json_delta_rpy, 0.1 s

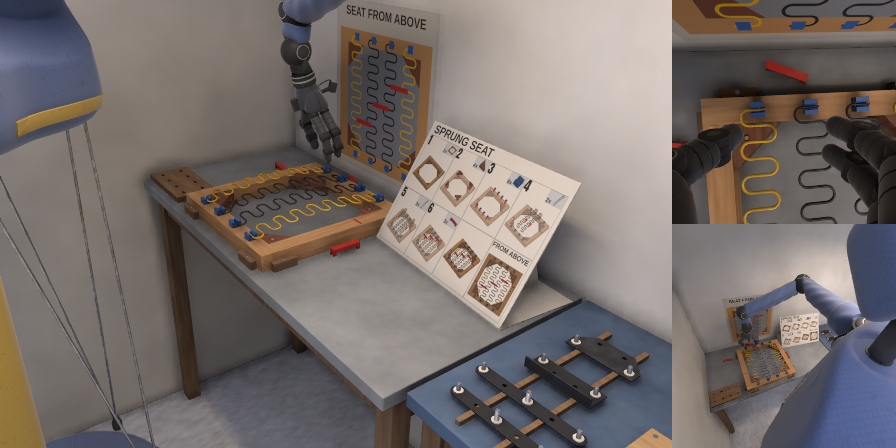R 773 -229 129, 18 -17 -97, -48 -88 6, 80, tips 0 -52 177, 15 51 178, -15 50 178. Base. Camera -542 -1128 696, 75 49 -45, 55 -84 0

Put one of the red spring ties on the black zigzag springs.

{"arm": {"position": {"x": 20.0, "y": -12.8, "z": -7.4}, "rotation": {"roll": -1.2, "pitch": -1.9, "yaw": -0.6}}}
